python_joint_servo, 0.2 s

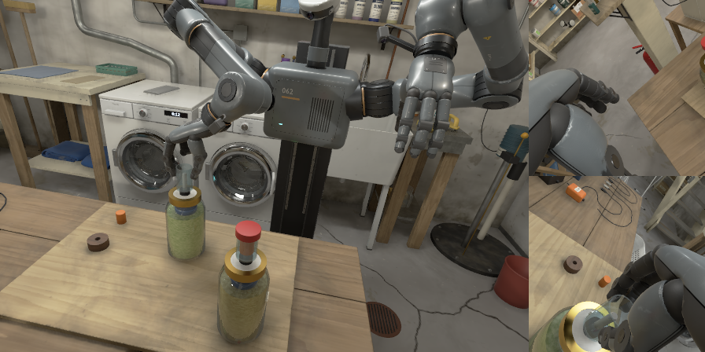R joints 121 54 -113 106 103 -100 152, 558 -197 241, -1 -5 -100, 0 -100 5, 28, tips 16 25 123, 26 69 124, 6 69 124, -13 42 57. L joints 88 87 -53 99 -91 85 -145, 544 226 403, 0 0 -100, -100 0 0, 96, tips 17 13 122, 29 -106 123, 6 -107 125, -18 -107 121. Torso joints 613. Base. Camera 1100 114 563, -86 -20 -46, -28 96 9
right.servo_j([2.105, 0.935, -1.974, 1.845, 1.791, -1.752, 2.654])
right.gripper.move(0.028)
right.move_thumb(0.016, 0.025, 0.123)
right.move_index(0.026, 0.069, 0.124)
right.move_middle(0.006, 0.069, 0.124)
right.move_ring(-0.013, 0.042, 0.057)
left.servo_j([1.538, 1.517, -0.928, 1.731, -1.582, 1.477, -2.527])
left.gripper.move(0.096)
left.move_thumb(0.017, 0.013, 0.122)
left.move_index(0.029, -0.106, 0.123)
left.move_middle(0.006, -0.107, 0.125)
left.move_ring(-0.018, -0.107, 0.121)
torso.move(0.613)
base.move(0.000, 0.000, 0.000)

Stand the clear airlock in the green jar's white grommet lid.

right.servo_j([2.105, 0.936, -1.973, 1.845, 1.793, -1.752, 2.652])
right.gripper.move(0.014)
right.move_thumb(0.017, 0.029, 0.122)
right.move_index(0.026, 0.068, 0.124)
right.move_middle(0.006, 0.068, 0.123)
right.move_ring(-0.013, 0.043, 0.057)
